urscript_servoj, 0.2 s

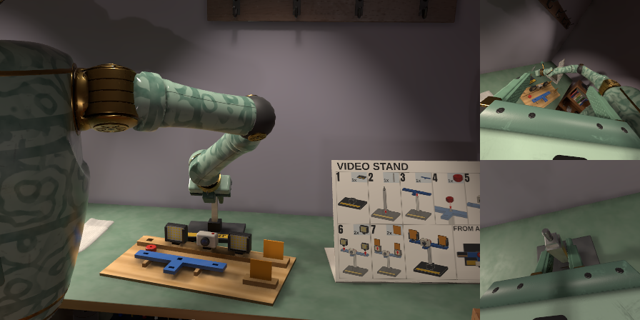R joints 69 68 -102 91 24 -41 -76, 542 -486 106, 71 -22 -67, -29 -96 0, 24. L joints 53 49 -31 119 -72 60 -32, 406 82 487, 3 -99 -10, -92 -7 39, 110. Torso joints 400. Camera -889 -308 626, 95 -17 -27, -17 -99 1
servoj([1.2040, 1.1933, -1.7741, 1.5880, 0.4139, -0.7129, -1.3326]) # right
rq_move(199) # right
servoj([0.9269, 0.8502, -0.5472, 2.0747, -1.2502, 1.0479, -0.5589]) # left
rq_move(0) # left
set_torso([0.400])

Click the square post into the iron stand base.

servoj([1.2089, 1.1883, -1.7788, 1.5837, 0.4301, -0.7179, -1.3445]) # right
rq_move(171) # right
servoj([0.9270, 0.8494, -0.5483, 2.0749, -1.2513, 1.0470, -0.5581]) # left
